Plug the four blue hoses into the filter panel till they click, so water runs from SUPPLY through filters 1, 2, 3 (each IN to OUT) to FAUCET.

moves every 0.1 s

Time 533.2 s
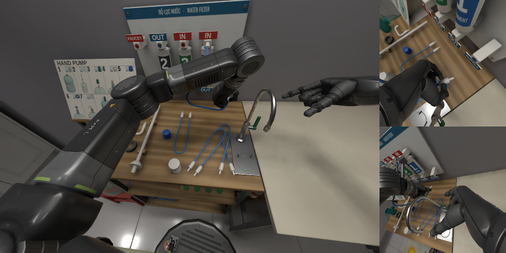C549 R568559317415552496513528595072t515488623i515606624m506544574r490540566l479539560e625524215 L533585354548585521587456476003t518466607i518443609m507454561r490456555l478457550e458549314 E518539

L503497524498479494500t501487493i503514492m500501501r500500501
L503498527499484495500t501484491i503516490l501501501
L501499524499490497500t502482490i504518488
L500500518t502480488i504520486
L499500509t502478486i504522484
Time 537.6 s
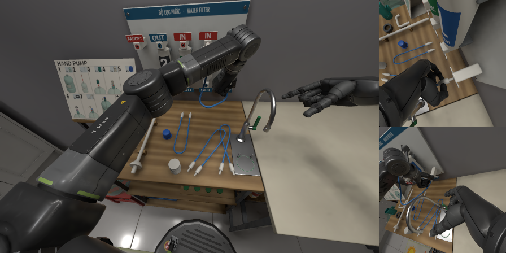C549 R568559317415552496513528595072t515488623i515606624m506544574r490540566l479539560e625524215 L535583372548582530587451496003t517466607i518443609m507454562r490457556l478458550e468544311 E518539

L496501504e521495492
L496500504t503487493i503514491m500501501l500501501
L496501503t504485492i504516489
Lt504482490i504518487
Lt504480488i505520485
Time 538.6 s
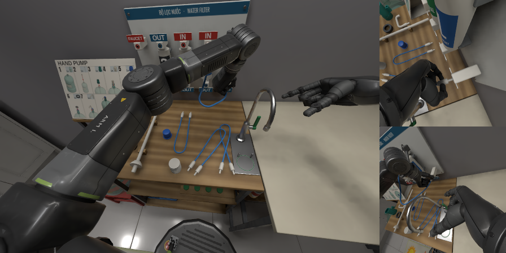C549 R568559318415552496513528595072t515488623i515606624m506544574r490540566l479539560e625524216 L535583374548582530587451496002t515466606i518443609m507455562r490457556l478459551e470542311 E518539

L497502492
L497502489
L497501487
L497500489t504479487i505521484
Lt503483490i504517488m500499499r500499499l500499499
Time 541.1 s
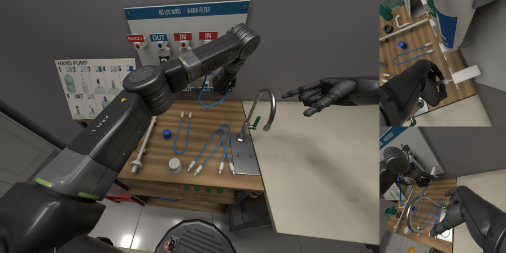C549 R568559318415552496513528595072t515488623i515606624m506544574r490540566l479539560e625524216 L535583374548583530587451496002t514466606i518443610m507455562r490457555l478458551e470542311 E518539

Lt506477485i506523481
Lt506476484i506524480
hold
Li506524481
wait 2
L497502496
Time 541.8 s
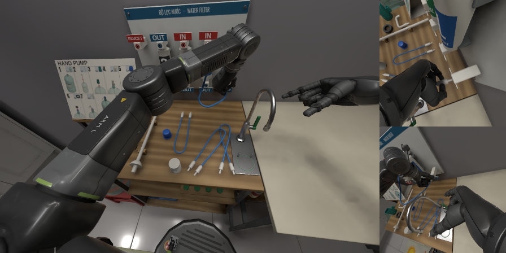C549 R568559318415552496513528595072t515488623i515606624m506544574r490540566l479539560e625524216 L535583374548582530587451496002t514466606i518443610m507455562r490457555l478458551e470542311 E518539

L497502491
L497504489
L497503488t505477485i506523482
Lt504481489i504520486m500499499l500500499
Lt504485492i504516489r499499499
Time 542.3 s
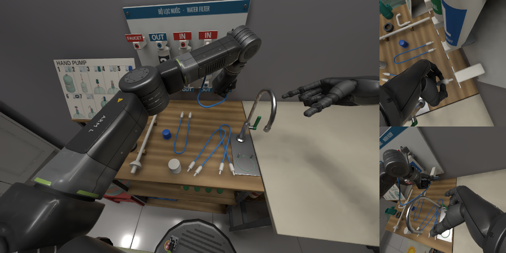C549 R568559317415552496513528595072t515488623i515606624m506544574r490540566l479539560e625524215 L534583370548582530587451496002t516466607i518443610m507455562r490457555l478458551e466542311 E518539

Lt503487493i503514491
L498502497l501500500
Lm500500501r500500501
hold
hold
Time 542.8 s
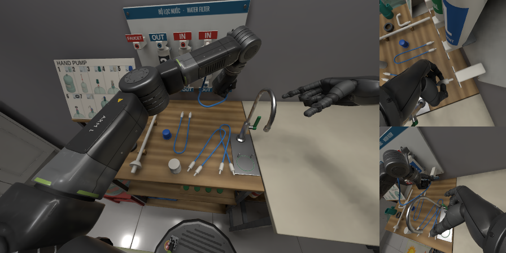C549 R568559317415552496513528595072t515488623i515606624m506544574r490540566l479539560e625524215 L535584370548582530587451496002t516466607i518443610m507454562r490456555l478458550e466543311 E518539

L498501499501498500500
L498501501503497499500
L498501503
L497501504
L497501505
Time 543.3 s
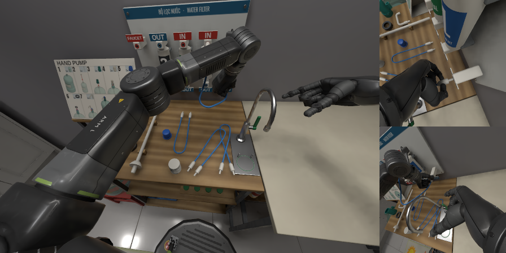C549 R568559317415552496513528595072t515488623i515606624m506544574r490540566l479539560e625524215 L535584373548581533587450497002t516466607i518443610m507454562r490456556l478458550e467543311 E518539

L497501504
L497501504t503485492i503516489m500501500l500501501
L497502503t504483490i504518487
Lt505480489i504520486
Lt506479487i505522483
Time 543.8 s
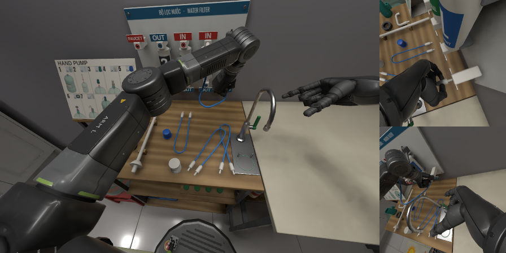C549 R568559318415552496513528595072t515488623i515606624m506544574r490540566l479539560e625524216 L535584374548581533587450497002t514466606i518442610m507455562r490456556l478459551e468543312 E518539

Lt506477485i505524481
Lt507476484i506525480
hold
hold
R501502506497503502500
R505504513494506505500
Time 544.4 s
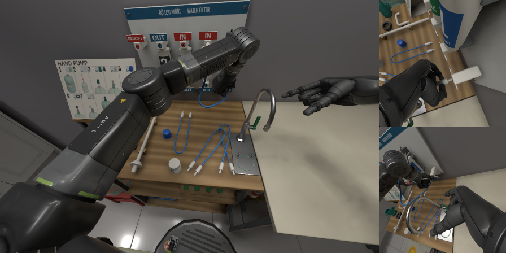C549 R569559319414551497514530594072t515488623i515606624m506544574r490540566l479539560e625524217 L535584374548581533587450497002t514465606i518442610m507455562r490456556l478459551e468543312 E518539

R509507523489509508500
R512508528487511509500
R514509534484514511500
R515510536483515512500
R515511538482516513500
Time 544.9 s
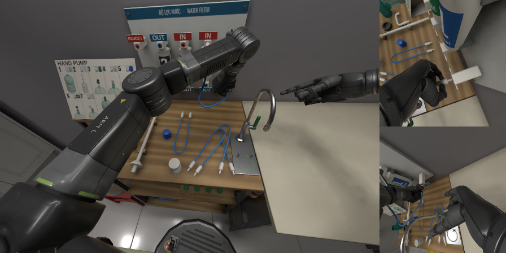C549 R575562334407535505524554581072t515488623i515606624m506544574r490540566l479539560e621523228 L535584374548581533587450497001t514465606i518442610m507455562r490456556l478459551e468543312 E518539

R514511536483515512500
R512509531485513510500
R510507525487511508500
R507505518490508506500
R505504513493506505500
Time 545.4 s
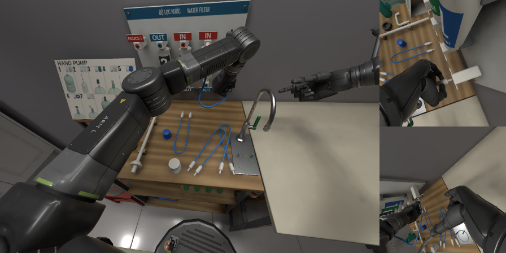C549 R580565348404524515528574562072t515488623i515606624m506544574r490540566l479539560e615524242 L535584374548581533587450497001t514465606i518442610m507455562r490456556l478459551e468543311 E518539

R502502507496504503500
R500501502
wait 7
R498501498
hold
hold
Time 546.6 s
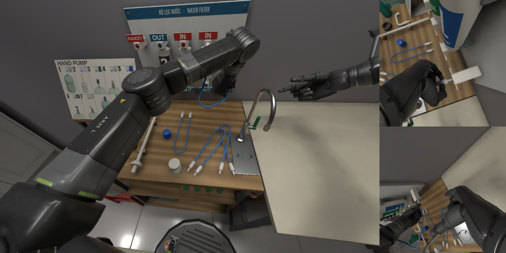C549 R581565349404522517528575559072t515488623i515606624m506544574r490540566l479539560e614525243 L535584374548581533587450497001t514465606i518442610m507455562r490456556l478459551e468543311 E518539

R498501499
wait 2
L497501496
L497501492
L497500491502499500500
L498498493503499499500t505477485i505523482
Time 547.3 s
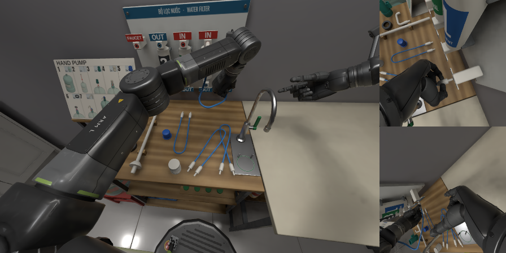C549 R580566349404522517528576559072t515488623i515606624m506544574r490540566l479539560e614524242 L534584372547581535587450497002t515466607i518443610m507455562r490456556l478459551e467543311 E518539

L498496495504499499500t504481489i504520486m500499499r500500499l501499499
L499497496503499499500t503485492i503516489l500499499
Lt503487494i502514491
Li502514491
Lm500501501l501500500
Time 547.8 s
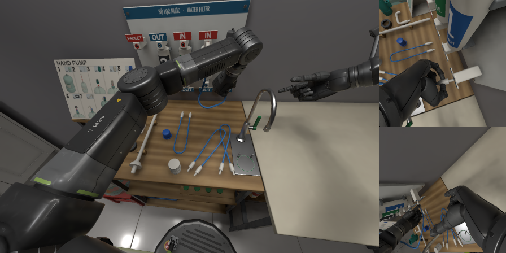C549 R580565349404522517528576559072t515488623i515606624m506544574r490540566l479539560e614524242 L535583372548579538586450496002t515466607i521443610m507454562r490456555l477458550e465543312 E518539

hold
hold
hold
hold
hold
hold
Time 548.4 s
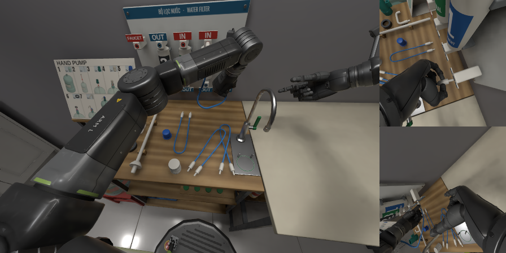C549 R580565349404522517528576559072t515488623i515606624m506544574r490540566l479539560e614524242 L535583372548579538586450496002t515466607i520443610m507455562r490456555l478458550e465543312 E518539

L497501498498498500500
L496502498496496500500
L497502498496496500500
L498501498
L498501500
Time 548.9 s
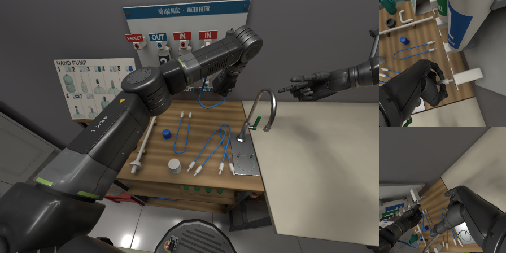C549 R580565349404522517528576559072t515488623i515606624m506544574r490540566l479539560e614524242 L534583372546581537587450502002t515466607i520443610m507455562r490456555l478458550e468543311 E518539

L497500501
L497501502
L497501503
hold
Lt504485491i501516489r500500501l500501501
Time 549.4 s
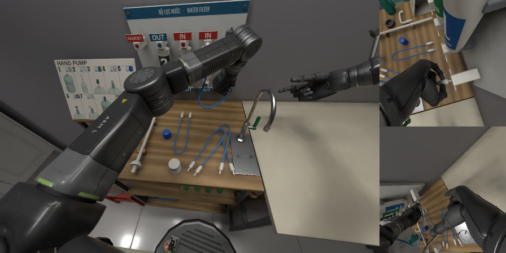C549 R580565349404522517528575559072t515488623i515606624m506544574r490540566l479539560e614524243 L535583374546581537587450502002t514466607i520443610m507455562r490456555l478458550e470542311 E518539

Lt505483490i502518487
Lt505480488i502520485
Lt506478487i504522484
Lt507476485i505524482
Lt506475484i505525480
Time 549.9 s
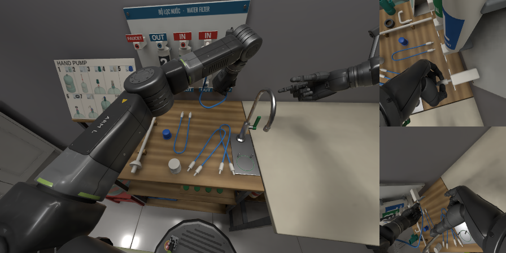C549 R580565349404522517528576559072t515488623i515606624m506544574r490540566l479539560e614524243 L535583374546581537587450501002t514466607i518443610m507455562r490457556l478458551e470542310 E518539

Lt507475484
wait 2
L496502500t506477486i505523483
L496502501t503489495i502512494
Lt500501500i500501500
L497502498i500499500
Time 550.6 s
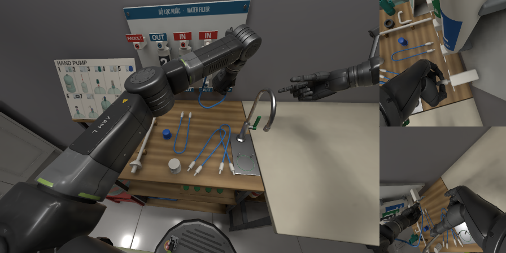C549 R580565349404522517528576559072t515488623i515606624m506544574r490540566l479539560e614524243 L534583375546581537587450502003t513467607i519443610m507455562r490457556l478458551e470542310 E518539

L499503491t500502500i499498500
L499504486t501503500i500497499e510502497
L499505485t501504500i500496499
L498502488t502505501i499494498m500501505r500502503l501501504
L498501492t502502500i499496499m500501506r500501503
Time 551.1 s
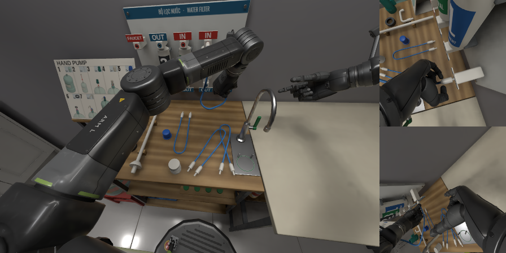C549 R580565349404522517528576559072t515488623i515606624m506544574r490540566l479539560e614524242 L535584371546581537587450502011t515472607i518436609m507456565r490458558l478459553e468542311 E518539

Lt502499500i499499499m500500507r500501505l501502507
Lt502497499i500501499m500500506r500501503l500501506
Lm500500505r500500502l500500506
L497501496r500500502l501500505
Ll501500504
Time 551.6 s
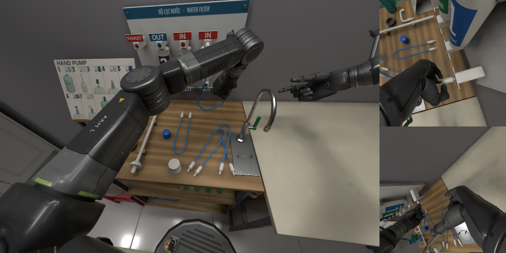C549 R580565349404522517528576559072t515488623i515606624m506544574r490540566l479539560e614524242 L535584371546581537587450502008t517469606i518436608m507456573r490458563l479461562e468542311 E518539

Lm500500501r500500502
Lr500500502
Lt500499500i500502500r500501502l500500499
Lt500496500i500505500l500500497
Lr500501501l500500497
Lt500496500i501505500
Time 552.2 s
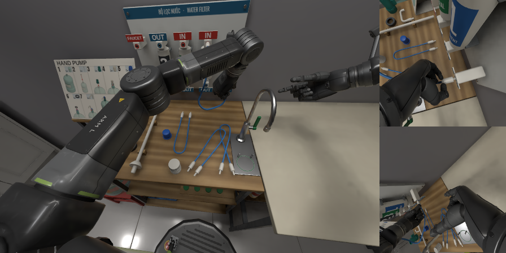C549 R580565349404522517528576559072t515488623i515606624m506544574r490540566l479539560e614524242 L535584371546581537587450502003t517466606i518441608m507456574r490460566l479461560e467542311 E518539

Li501505500l500500499
Lt500503500i501505500
Lt501495496i501507496m500500499r500500499l500500499
Lt502484491i503515490m500500497r500500497l500500497
Lt503476485i504520484l501500497
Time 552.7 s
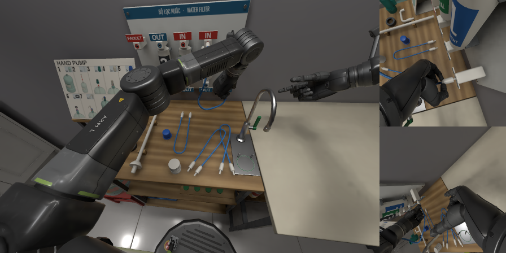C549 R580565349404522517528576559072t515488623i515606624m506544574r490540566l479539560e614524242 L535584371546581537587450502001t517466606i518444608m507456572r490460564l478461558e467542311 E518539

Lt503478487i504519486m500500497r500500497
Lm500500497r500500497l501499497
Lt504477485i505521485m500500497
Lt504476484i505522484m500500497r500500497l500500498
L497501500i505522483m500500497r500500497l500500498
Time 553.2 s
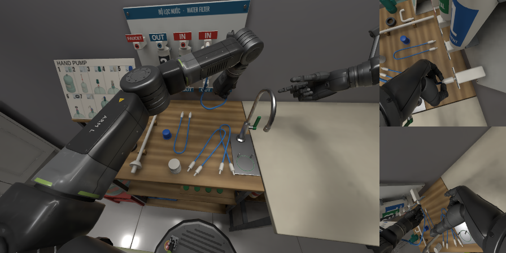C549 R580565349404522517528576559072t515488623i515606624m506544574r490540566l479539560e614524242 L535584371546581537587450501001t517466607i518444609m507456567r490460560l479460554e467542311 E518539

L497501503t504475483m500500497l500500498
L498501506501499500500
L498501509m500500497r500499498l500499498
L498501510
L497500511501499499500
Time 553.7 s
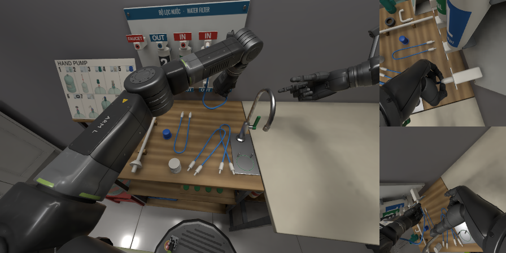C549 R581565349404522517528575559072t515488623i515606624m506544574r490540566l479539560e614525244 L535584374545581537587451502000t515464606i519444608m507456563r490459557l478459551e470542311 E518539

Li505522484m500499499r499499499l500499499
L497500507
hold
L498500506r500498500
hold
hold
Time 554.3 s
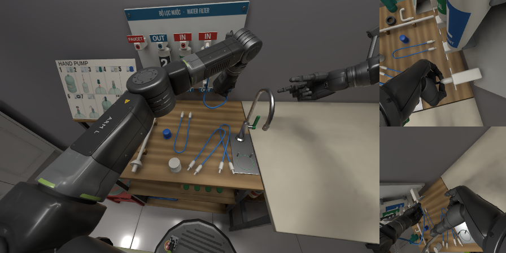C549 R580565350404522517528575559072t515488623i515606624m506544574r490540566l479539560e614525245 L535584375545581538586450504000t513464606i519444608m507455562r490457556l478458551e471543311 E518539

hold
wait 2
R498501498501499499500 L497500503t507479486i505521485m500500501l500500501
R497500496502499498500 L497500500500503500500t506488494i502510493m500501504r500501502l500500502
R495499492503497497500 L497501498t504504500i500493499m500502508r500502506l501503504
R493498488505496496500 L496501496499502500500t502511500i498485500m500500506l501502507
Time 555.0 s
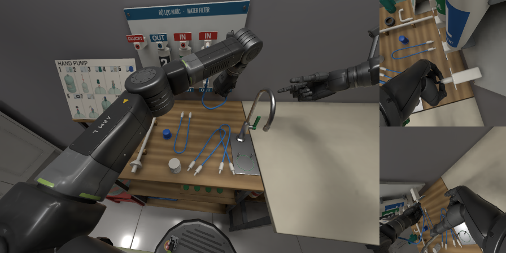C549 R580565348404523516528574561072t515488623i515606624m506544574r490540566l479539560e615524243 L536584374546581537587450502000t514464606i518442607m507457567r490458559l478459553e470542311 E518539

R492496484507494495500 Lt502513500i498484501m500500504l501501504
R492494480508494495500 L496499493t503512502i499490501m499500505r500500502l500500503
R490493477509492494500 L495494490500501500500t502506501i500498500r500500502l500500504
R490494476510492493500 L493489487501502500500t500501500r500500502
R489494476510491492500 L492482482502505500500r500500502l501500504
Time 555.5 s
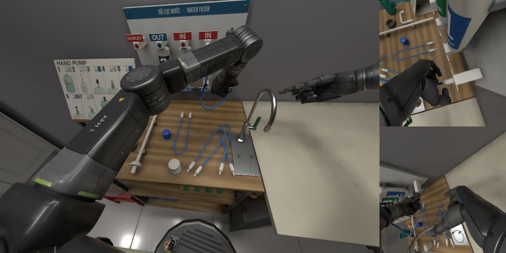C549 R577564340405529510527564572072t515488623i515606624m506544574r490540566l479539560e619523233 L534583372546581537587450501022t517479607i517428608m506457574r490459564l478461559e467541311 E518539

R489494476511491491500 L494474476502508500500l501500501
R488494475511490491500 L499464466504511500500r500501501l500500499
R488494474511490492500 L505456458504513499500e495481498
R489494475511491492500 L506451453506515499500e494478497
R489495476510491492500 L503449453506517498500e491474496
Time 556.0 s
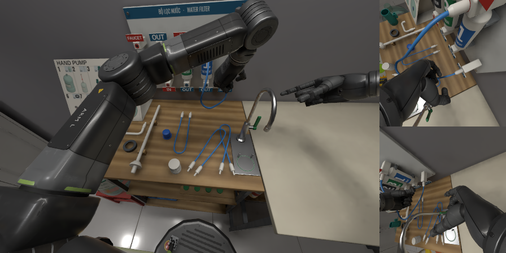C549 R572561328409541501521545587072t515488623i515606624m506544574r490540566l479539560e622523224 L535565357552578534585451482020t517478606i517428608m506457574r490460566l478461560e459533312 E518539

R490495478509492493500 L490450455507518498500e478471496
R490495480508492494500 L476451460507518498500e465472497
R491496482508493494500 L458458467508518499500
R492497485507495495500 L445467477508517499500
R494498489505496496500 L434479487509516501500
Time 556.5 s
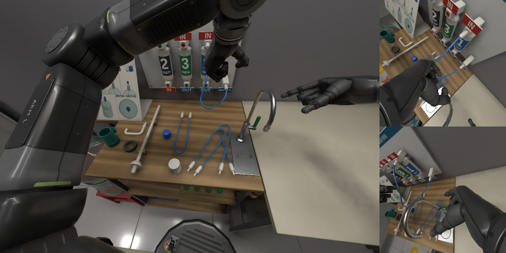C549 R569559320414550497515530594072t515488623i515606624m506544574r490540566l479539560e624523217 L524544340563573527575453453020t517478606i517428608m506457574r490460566l478461560e438522310 E518539

R496499492 L430491496509515502500
R497499495 L432508506509513504500e432522491
L437523515509512505500e436528488
R499500498 L445538521509509508500
L454547525509507509500
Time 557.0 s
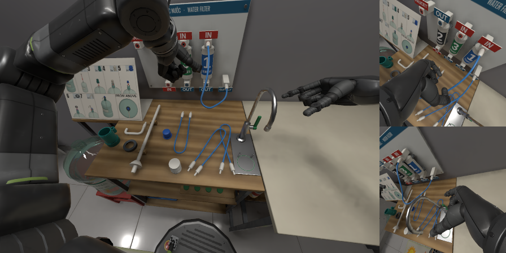C549 R568559318415552497513528595072t515488623i515606624m506544574r490540566l479539560e625523216 L494547343563573525566467432020t517478606i517428608m506457574r490460566l478461560e406530304 E518539

L465553527508505510500
L472557527507504510500
L479561527506502511500
L485563526506501512500
L491565526505500512500
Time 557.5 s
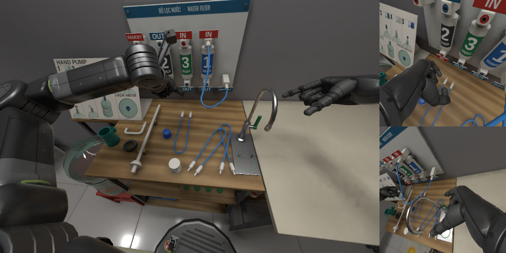C549 R568558318415552497513528595072t515488623i515606624m506544574r490540566l479539560e625523216 L481574356552580530565486426020t517478606i517428608m506457574r490460566l478461560e396544301 E518539

L495565525504499512500
L498564524503498510500e523525514
L500561522502497508500e527523515
L501553519502496505500e525521513
L502545516501497503500e524521512
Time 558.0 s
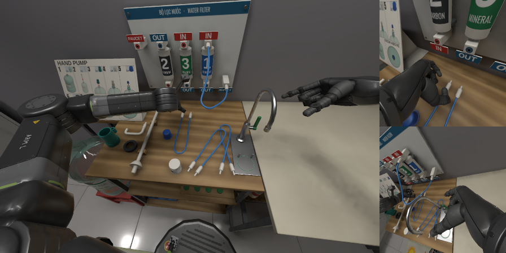C549 R568559318415552497513528595072t515488623i515606624m506544574r490540566l479539560e625524216 L479603368538586534568499427020t517478606i517428608m506457574r490460566l478461560e403555305 E518539

L502534512501498502500e522517510
L501525509500499501500
L501514504
hold
hold
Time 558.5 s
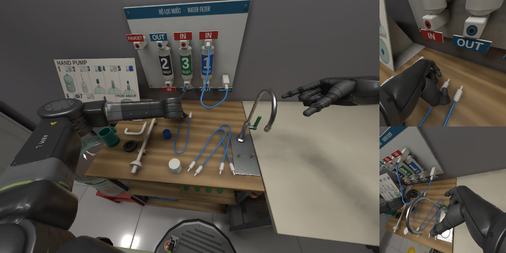C549 R568559318415552497513528595072t515488623i515606624m506544574r490540566l479539560e625524216 L480614372536586535569500428020t517478606i517428608m506457574r490460566l478461560e406559307 E518539

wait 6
R499500497
hold
hold
R500500497
hold
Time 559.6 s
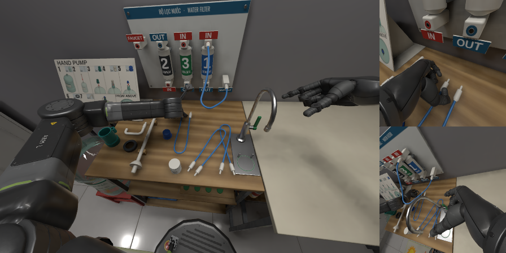C549 R568559318415552497513528595072t515488623i515606624m506544574r490540566l479539560e625524215 L480614372536586535570500428020t517478606i517428608m506457574r490460566l478461560e406559307 E518539

hold
R499500498 L501506498499499501500
L502512498498499502500
L501517498
L500517498
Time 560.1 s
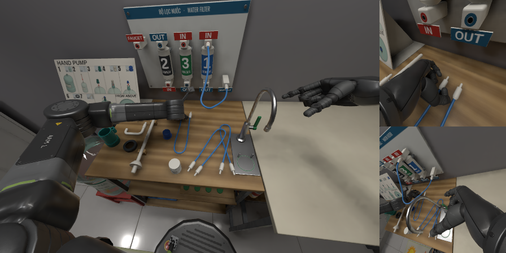C549 R568559318415552497513528595072t515488623i515606624m506544574r490540566l479539560e625524215 L481618372534588534570500429020t517478606i517428608m506457574r490460566l478461560e408561307 E518539

L499514498
L499510498
hold
hold
hold
L500502498500493500500t500498500i500503500
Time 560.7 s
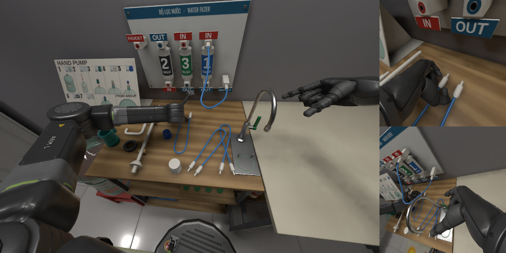C549 R568559318415552497513528595072t515488623i515606624m506544574r490540566l479539560e625524215 L481621372534588534570500429020t517478606i517429607m506457574r490460566l478461560e408563307 E518539

L500502498500486500500t500495500i500505500
L501502497500481500500e532506511
L501502497500479500500i500505501
L501502496500478500500i500505501
L501502496500478500500t501499501i501505500
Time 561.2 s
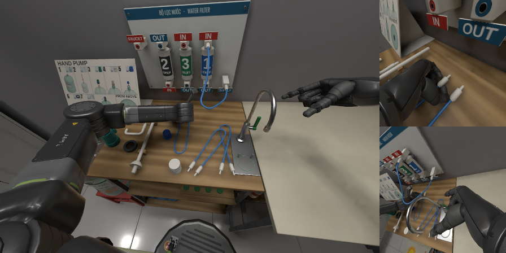C549 R568559318415552497513528595072t515488623i515606624m506544574r490540566l479539560e625524216 L481621372524587542587500450011t517473606i517435608m506457574r490460566l478461560e417564311 E518539

L501502496500479500500t501498501i501505500
L501502497499482500500t500497500i500505500
L500502497499487500500t500496500i500505500
L500501498500491500500i501505500e521502504
L499498498500495499500t500499500i500501500
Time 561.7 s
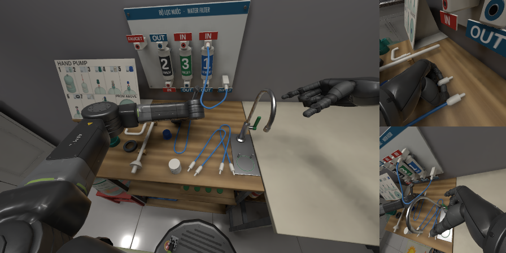C549 R568559318415552497513528595072t515488623i515606624m506544574r490540566l479539560e625524215 L481621371513588546597500474004t518469606i518441608m506457574r490460566l478461560e426567313 E518539

L499494498500498498500t500497498i500504497m500500499r500500499l501500499
L499486499499500494500t501493496i501507495m500500497r500500497l501500497
L499480499499500492500t500496498i501505497
L499478499499500490500t500498499i501504498m500500497r500500497l501500497
L499480498499500491500t500499499m500500497r500500497l501500497
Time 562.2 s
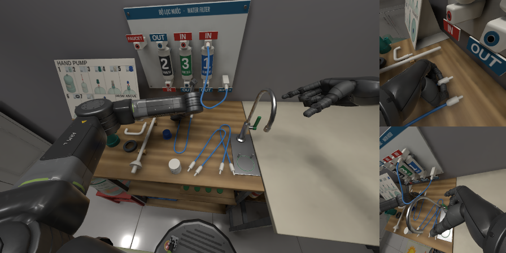C549 R568559318415552497513528595072t515488623i515606624m506544574r490540566l479539560e625524215 L481615371519587546597491476002t518467606i518442607m506457571r490460562l479461557e423564312 E518539

L499483499499501492500m500500497
L499488499499501494500m500500497r500500497l500500498
hold
L499498498m500500497r500499497l500500498
hold
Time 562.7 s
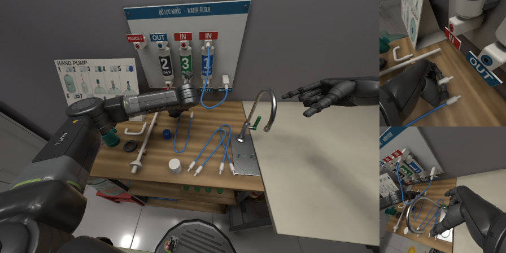C549 R568559318415552497513528595072t515488623i515606624m506544574r490540566l479539560e625524215 L481609371527585545595483475003t518467606i519442607m506457566r490460558l479461554e419562311 E518539

Lm500500497l500499498
hold
Lm500499498r499499499
hold
Lm500498499r500499499l500499499
hold
